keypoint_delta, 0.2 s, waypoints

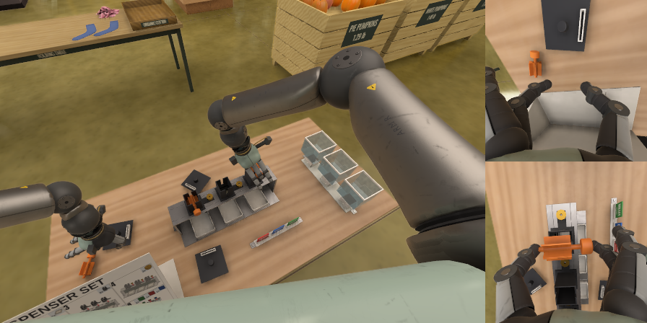R 47 625 438, 31 94 16, 45 0 -89, 79, tips 0 -51 145, 23 77 145, 0 45 147, -23 81 144. L -463 730 177, -22 97 -6, 96 22 14, 46, tips 0 33 145, 23 -102 129, 0 -31 146, -23 -103 129. Base. Camera 863, 0 80 60, 100 0 0

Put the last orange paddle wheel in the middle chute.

R500500500508500487494500514t500523498i500500500m500467494r500500500 L449522492487499500496497508t500500500i500500501m500500500r500501500 B500500500
